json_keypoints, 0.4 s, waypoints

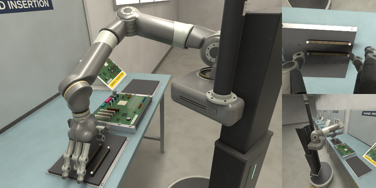R 244 504 52, 0 0 -100, -56 83 0, 132, tips 0 -81 176, 30 114 166, 0 74 179, -30 113 166. Base. Camera -322 658 575, 72 -53 -45, -61 -79 -6
{"arm": {"points": [244.2, 504.0, 172.3, 286.4, 441.0, 52.1, 201.5, 567.7, 52.6], "thumb": [0.0, -81.3, 176.2], "index": [30.3, 113.5, 166.1], "middle": [0.0, 74.4, 178.8], "ring": [-30.3, 113.3, 165.9]}, "base": [0.0, 0.0, 0.000]}

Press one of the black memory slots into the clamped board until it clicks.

{"arm": {"points": [268.3, 466.9, 199.9, 306.6, 409.9, 79.7, 229.7, 524.5, 80.1], "thumb": [0.0, -69.2, 178.7], "index": [30.3, 105.5, 171.1], "middle": [0.0, 54.3, 180.8], "ring": [-30.3, 100.2, 174.1]}, "base": [0.1, 0.0, 0.000]}
